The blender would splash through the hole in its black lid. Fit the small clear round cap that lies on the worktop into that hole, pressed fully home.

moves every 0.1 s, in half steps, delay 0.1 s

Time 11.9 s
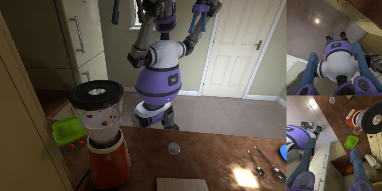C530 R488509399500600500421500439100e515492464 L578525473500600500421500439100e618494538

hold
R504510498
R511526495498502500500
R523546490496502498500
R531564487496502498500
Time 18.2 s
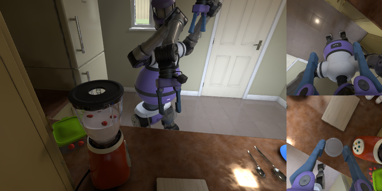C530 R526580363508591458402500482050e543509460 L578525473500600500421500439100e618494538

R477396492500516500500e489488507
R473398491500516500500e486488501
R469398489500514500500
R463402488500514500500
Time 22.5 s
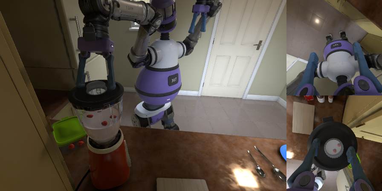C530 R467546344494593463401500516078e508506434 L578525473500600500421500439100e618494538

R500484500
R500470502500500500522
R501448510e483488510
R504432520e482482516
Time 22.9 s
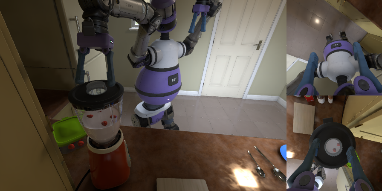C530 R467542344494593463401500516078e507506434 L578525473500600500421500439100e618494538

R505428529
R505434531
R506450525
R502468518
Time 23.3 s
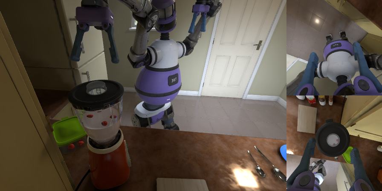C530 R468527349494592462401500516100e504502438 L578525473500600500421500439100e618494538

R501484508
R500496502
hold
hold
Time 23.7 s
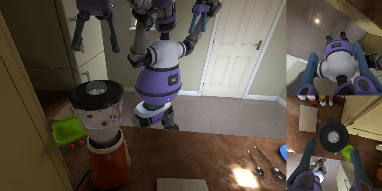C530 R468523352494593463401500516100e504501440 L578525473500600500421500439100e618494538

hold
hold
hold
hold
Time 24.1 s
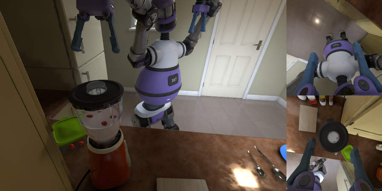C530 R468523352494593463401500516100e504501440 L578525473500600500421500439100e618494538

hold
hold
hold
hold
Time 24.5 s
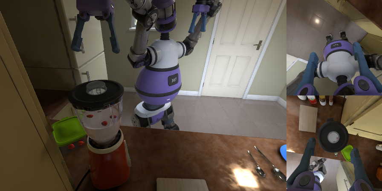C530 R468523352494593463401500516100e504501440 L578525473500600500421500439100e618494538

done
